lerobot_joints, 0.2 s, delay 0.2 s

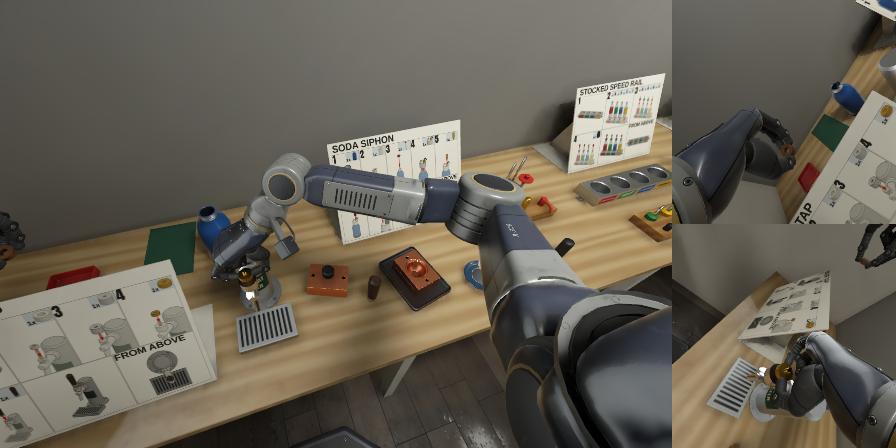R joints 21 74 -84 84 92 -62 -33, 452 54 221, 0 -1 -100, -1 100 -1, 11, tips 18 29 106, 18 66 107, 6 45 63, -10 41 57, -21 41 51. L joints 68 55 -38 109 59 -89 -19, 492 363 378, 32 12 -94, -89 39 -25, 14, tips 15 -31 125, 23 -60 125, 6 -60 125, -10 -43 56, -22 -42 51. Torso joints 668. Base. Head -17 49. Camera 108 -22 727, 63 -20 -75, -30 -95 0
{"right_j1.pos": 20.9, "right_j2.pos": 73.8, "right_j3.pos": -84.1, "right_j4.pos": 84.4, "right_j5.pos": 91.7, "right_j6.pos": -62.1, "right_j7.pos": -32.5, "right_grip.pos": 12, "right_thumb_x.pos": 17.9, "right_thumb_y.pos": 28.8, "right_thumb_z.pos": 106.3, "right_index_x.pos": 17.5, "right_index_y.pos": 65.6, "right_index_z.pos": 106.7, "right_middle_x.pos": 6.1, "right_middle_y.pos": 44.6, "right_middle_z.pos": 63.2, "right_ring_x.pos": -9.5, "right_ring_y.pos": 41.3, "right_ring_z.pos": 57.1, "right_little_x.pos": -21.4, "right_little_y.pos": 40.9, "right_little_z.pos": 51.4, "left_j1.pos": 67.8, "left_j2.pos": 55.1, "left_j3.pos": -38.3, "left_j4.pos": 109.1, "left_j5.pos": 59.0, "left_j6.pos": -89.5, "left_j7.pos": -18.6, "left_grip.pos": 15, "left_thumb_x.pos": 15.0, "left_thumb_y.pos": -30.6, "left_thumb_z.pos": 124.6, "left_index_x.pos": 23.5, "left_index_y.pos": -60.2, "left_index_z.pos": 125.1, "left_middle_x.pos": 6.4, "left_middle_y.pos": -59.7, "left_middle_z.pos": 125.3, "left_ring_x.pos": -10.5, "left_ring_y.pos": -43.0, "left_ring_z.pos": 55.6, "left_little_x.pos": -22.1, "left_little_y.pos": -42.1, "left_little_z.pos": 51.2, "t1.pos": 667.9, "forward.pos": 0.0, "left.pos": 0.0, "turn_left.pos": 0.0, "pan.pos": -17.3, "tilt.pos": 48.7}

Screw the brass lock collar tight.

{"right_j1.pos": 22.8, "right_j2.pos": 73.9, "right_j3.pos": -89.0, "right_j4.pos": 99.5, "right_j5.pos": 57.3, "right_j6.pos": -60.6, "right_j7.pos": 28.7, "right_grip.pos": 0, "right_thumb_x.pos": 17.6, "right_thumb_y.pos": 37.1, "right_thumb_z.pos": 103.1, "right_index_x.pos": 18.6, "right_index_y.pos": 57.5, "right_index_z.pos": 103.6, "right_middle_x.pos": 6.1, "right_middle_y.pos": 44.7, "right_middle_z.pos": 62.7, "right_ring_x.pos": -10.6, "right_ring_y.pos": 42.2, "right_ring_z.pos": 55.6, "right_little_x.pos": -21.2, "right_little_y.pos": 41.0, "right_little_z.pos": 51.1, "left_j1.pos": 67.7, "left_j2.pos": 55.1, "left_j3.pos": -38.4, "left_j4.pos": 109.0, "left_j5.pos": 59.0, "left_j6.pos": -89.4, "left_j7.pos": -18.6, "left_grip.pos": 0, "left_thumb_x.pos": 16.4, "left_thumb_y.pos": -41.4, "left_thumb_z.pos": 121.6, "left_index_x.pos": 22.4, "left_index_y.pos": -54.8, "left_index_z.pos": 123.6, "left_middle_x.pos": 6.1, "left_middle_y.pos": -55.4, "left_middle_z.pos": 123.6, "left_ring_x.pos": -10.7, "left_ring_y.pos": -43.3, "left_ring_z.pos": 55.3, "left_little_x.pos": -21.4, "left_little_y.pos": -41.2, "left_little_z.pos": 51.9, "t1.pos": 667.6, "forward.pos": 0.3, "left.pos": -0.1, "turn_left.pos": 0.0, "pan.pos": -17.2, "tilt.pos": 48.6}
